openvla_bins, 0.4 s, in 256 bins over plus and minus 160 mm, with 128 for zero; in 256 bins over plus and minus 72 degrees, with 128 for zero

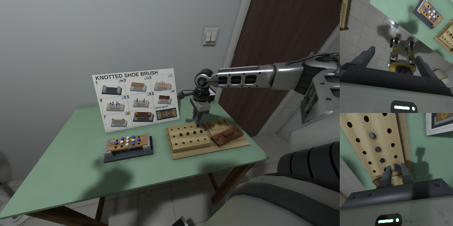R 130 31 562, -1 78 63, -19 -62 76, 25. L -270 13 87, 0 78 63, 86 -32 40, 110. Base. Head -31 39. Camera 472, 0 -78 -63

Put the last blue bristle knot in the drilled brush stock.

140 139 142 128 128 128 59 128 128 128 128 128 128 255 128 128 128 128 128
